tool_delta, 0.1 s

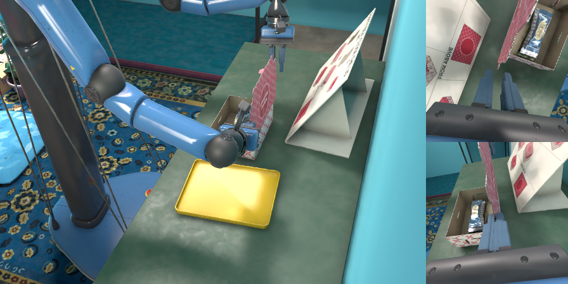R 57 809 963, 33 42 84, 93 -3 -35, 1. L 154 794 1229, -3 93 -36, -98 5 20, 18. Base. Camera 956, -4 66 75, 100 5 0

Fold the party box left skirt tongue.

R500500500500500500499 L493501518500499499500 B500500500
